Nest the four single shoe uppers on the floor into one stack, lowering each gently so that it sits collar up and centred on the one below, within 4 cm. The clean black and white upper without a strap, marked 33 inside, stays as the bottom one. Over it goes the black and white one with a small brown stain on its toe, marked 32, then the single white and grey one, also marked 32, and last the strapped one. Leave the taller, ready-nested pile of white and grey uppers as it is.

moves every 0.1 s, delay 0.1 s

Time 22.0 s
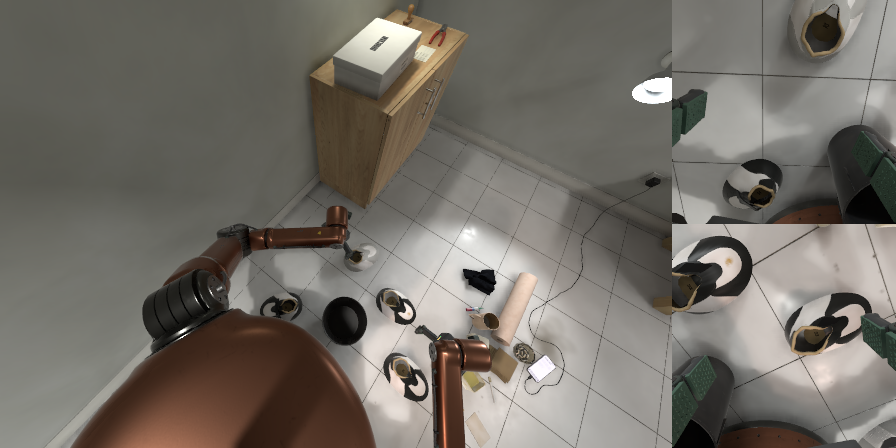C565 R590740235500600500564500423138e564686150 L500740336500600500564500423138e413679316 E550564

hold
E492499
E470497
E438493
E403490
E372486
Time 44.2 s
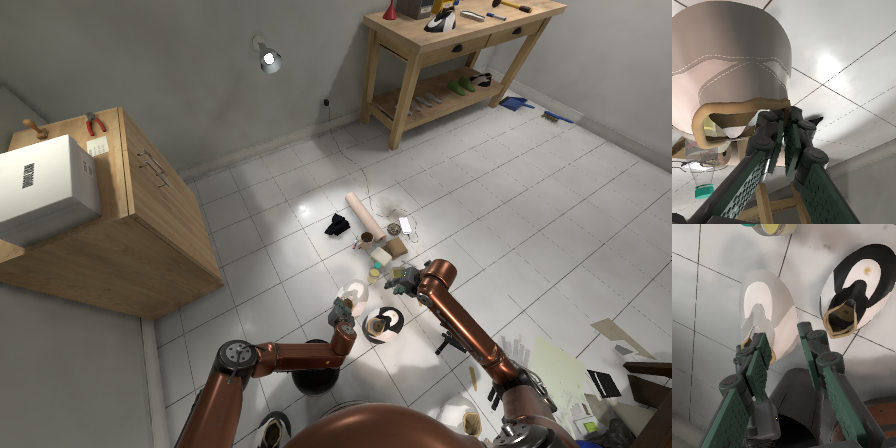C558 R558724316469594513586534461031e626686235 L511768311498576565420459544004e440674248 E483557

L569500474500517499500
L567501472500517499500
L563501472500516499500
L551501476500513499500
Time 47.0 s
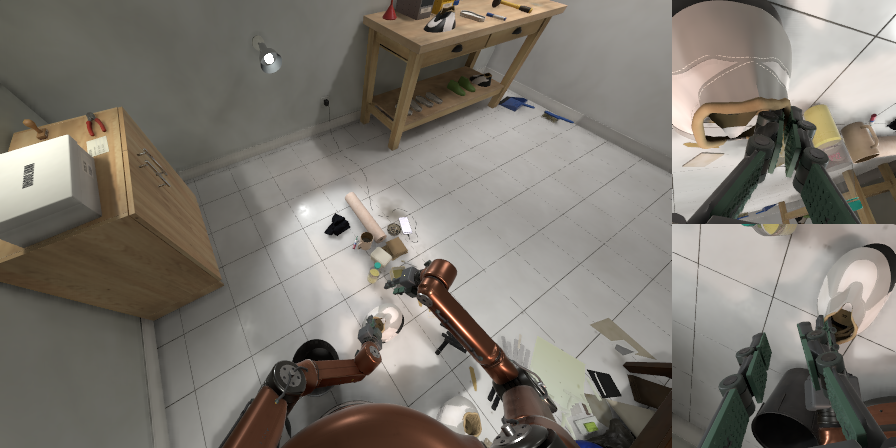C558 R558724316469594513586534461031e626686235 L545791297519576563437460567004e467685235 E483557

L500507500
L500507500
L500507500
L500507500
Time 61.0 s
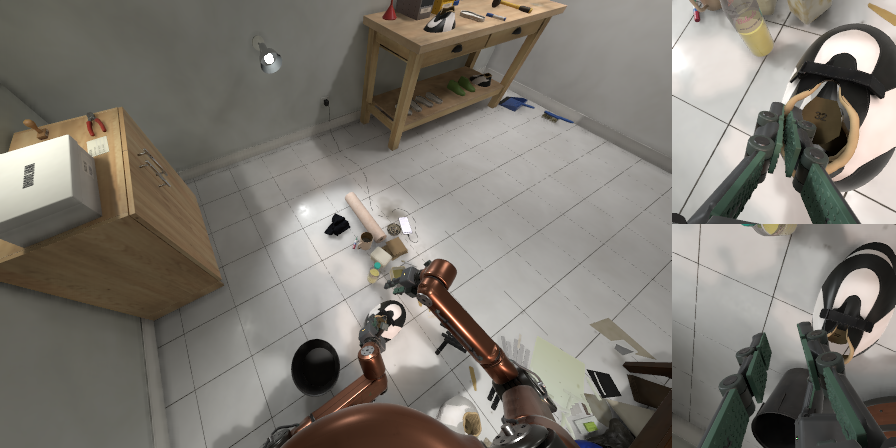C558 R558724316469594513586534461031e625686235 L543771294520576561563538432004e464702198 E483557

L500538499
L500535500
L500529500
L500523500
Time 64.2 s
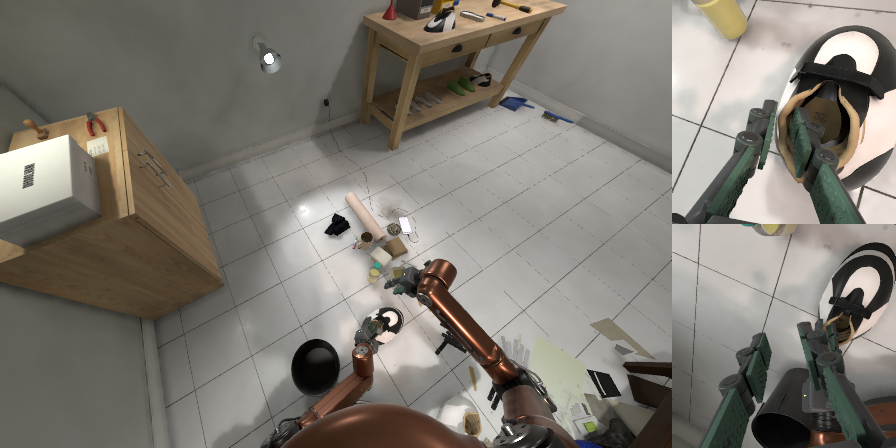C558 R558724316469594513586534461031e625686235 L543791294525576560557539427018e470700202 E483557

L496489491
L495479487
L493472486
L493464486
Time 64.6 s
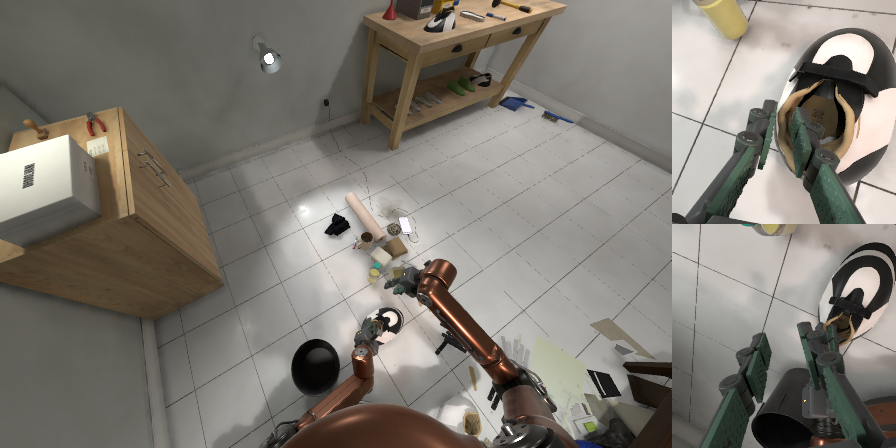C558 R558724316469594513586534461031e625686235 L542788291525576560557539427018e466702197 E483557

L492460486500500500527
L487457482e469505481
L481456475
L476457471
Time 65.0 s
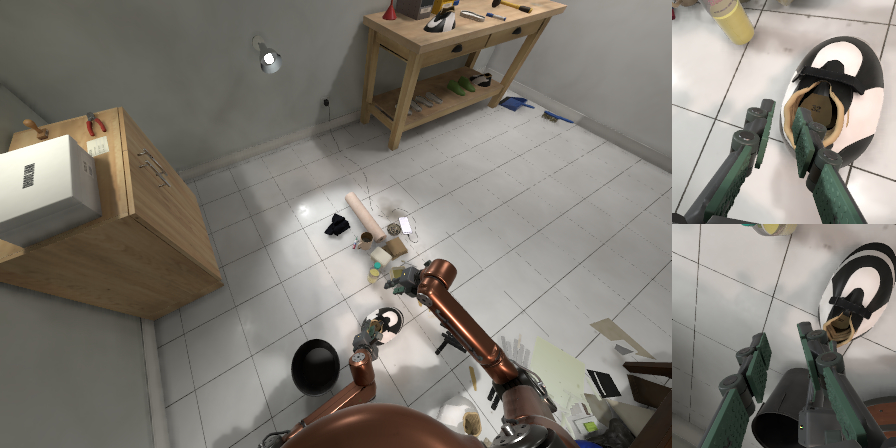C558 R558724316469594513586534461031e625686235 L539775287525576560557538427030e456704191 E483557

L475459469
L479465474
L483473479
L490483488
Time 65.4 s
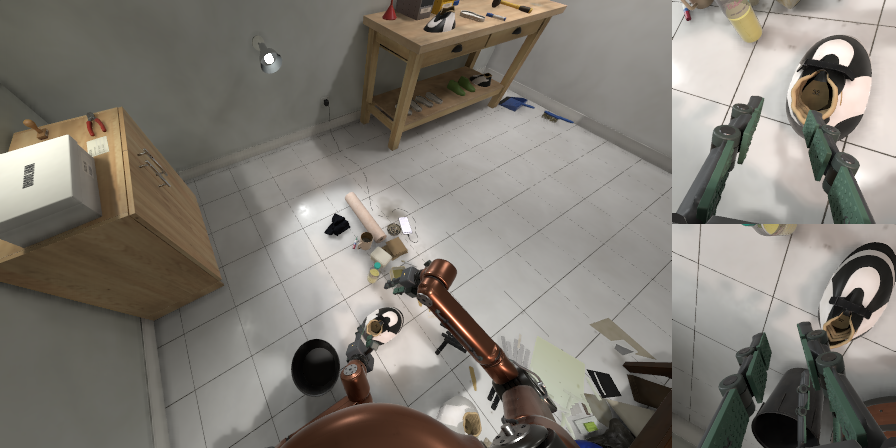C558 R558724316469594513586534461031e625686235 L532763277525576559557538427045e447704182 E483557

L494492494
hold
hold
hold
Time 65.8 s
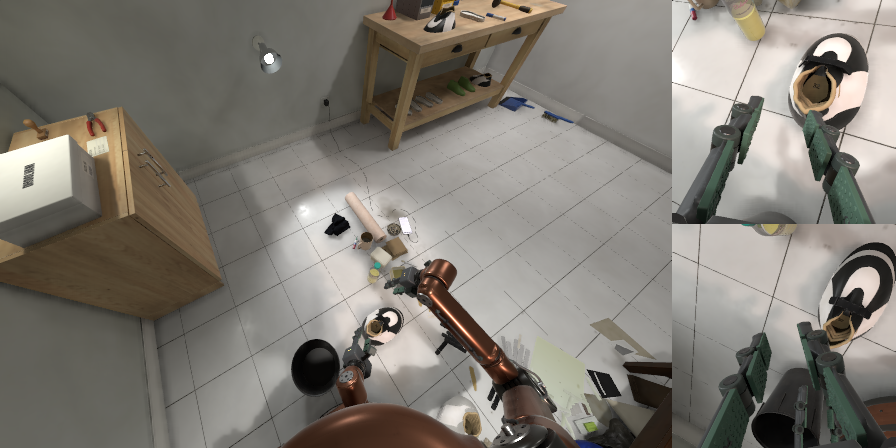C558 R558724316469594513586534461031e626686235 L530760275525576560557538427045e446704181 E483557

hold
hold
hold
hold
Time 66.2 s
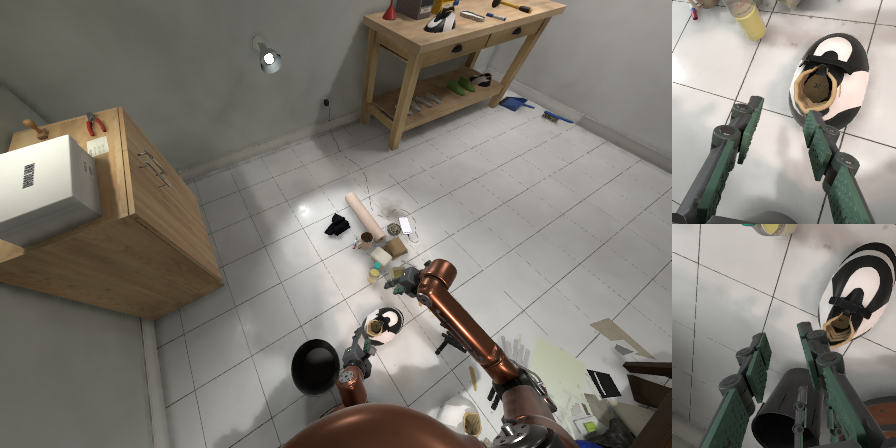C558 R558724316469594513586534461031e625686235 L530760275525576560557538427045e446704181 E483557

hold
hold
hold
hold
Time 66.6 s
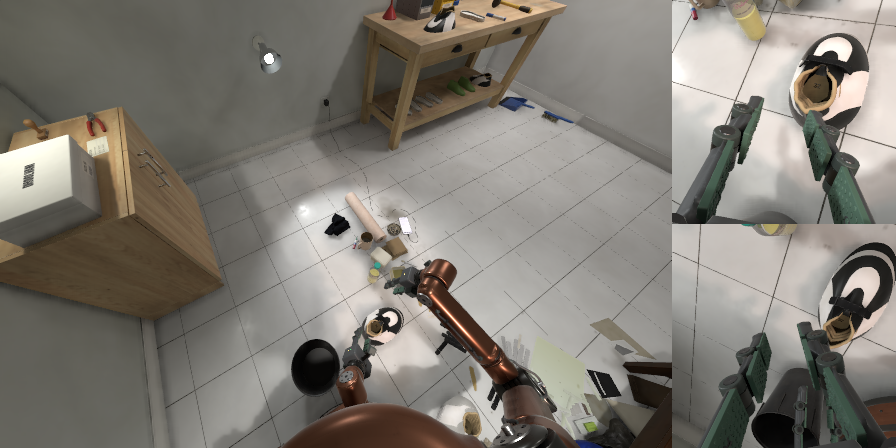C558 R558724316469594513586534461031e625686235 L530760275525576560557538427045e446704181 E483557

hold
hold
hold
hold
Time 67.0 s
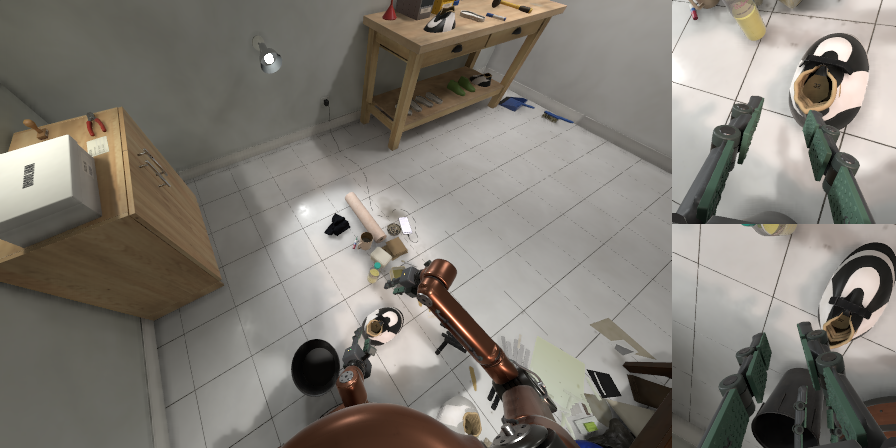C558 R558724316469594513586534461031e626686235 L530760275525576560557538427045e446704181 E483557

hold
hold
hold
hold
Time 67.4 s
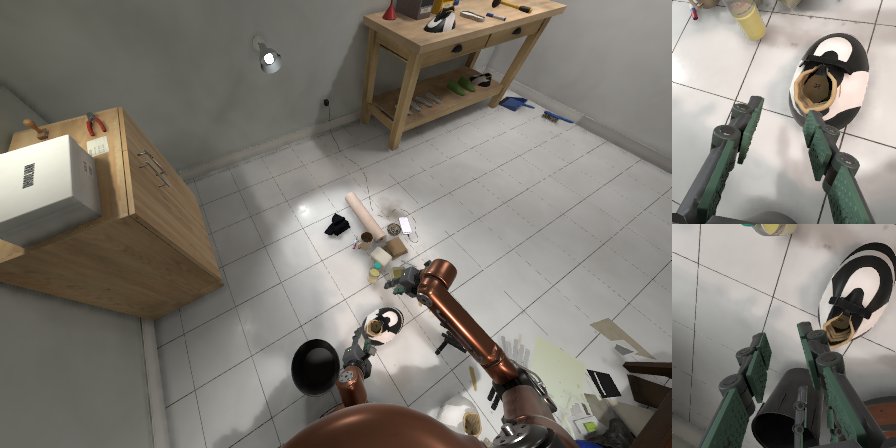C558 R558724316469594513586534461031e626686235 L530760275525576560557538427045e446704181 E483557

done
